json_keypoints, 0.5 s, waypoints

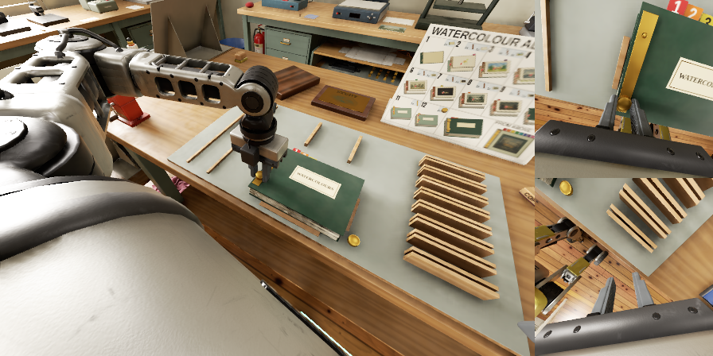R 310 -219 144, 0 0 -100, 86 -51 0, 30. L 322 244 69, -1 0 -100, 15 -99 0, 23. Base. Head 38 52. Camera 99 46 434, 49 38 -79, 62 -79 0
{"right": {"points": [309.7, -219.2, 263.8, 288.4, -206.3, 143.8, 331.4, -232.0, 143.9]}, "left": {"points": [323.1, 243.1, 189.4, 325.1, 222.5, 69.3, 318.8, 264.6, 69.5]}, "base": [0.0, 0.0, 0.000], "head": [0.664, 0.907]}

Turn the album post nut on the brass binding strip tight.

{"right": {"points": [309.7, -218.3, 263.8, 288.2, -205.5, 143.7, 331.3, -231.2, 143.8]}, "left": {"points": [325.2, 243.3, 189.5, 309.7, 231.0, 69.6, 338.8, 256.6, 69.5]}, "base": [0.0, 0.0, 0.001]}
